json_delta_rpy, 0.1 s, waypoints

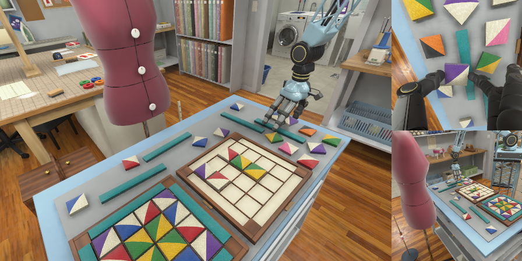R 297 -572 79, 0 0 -100, 76 65 0, 52, tips 0 -40 176, 30 115 166, 0 36 178, -30 112 167. Base. Camera 499 240 563, 22 -78 -58, -97 -24 -5

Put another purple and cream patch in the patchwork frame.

{"arm": {"position": {"x": 25.4, "y": 70.5, "z": 5.6}, "rotation": {"roll": 0.4, "pitch": 0.1, "yaw": -11.3}, "grip": 0.24, "thumb": {"thumb_x": 0.0, "thumb_y": 2.8, "thumb_z": -0.6}, "index": {"index_x": 0.0, "index_y": 1.0, "index_z": -1.0}, "middle": {"middle_x": 0.0, "middle_y": -4.0, "middle_z": -0.9}, "ring": {"ring_x": 0.0, "ring_y": -1.0, "ring_z": 0.7}}, "base": {"forward": 0.1, "left": 0.0, "turn_left": 0.0}}
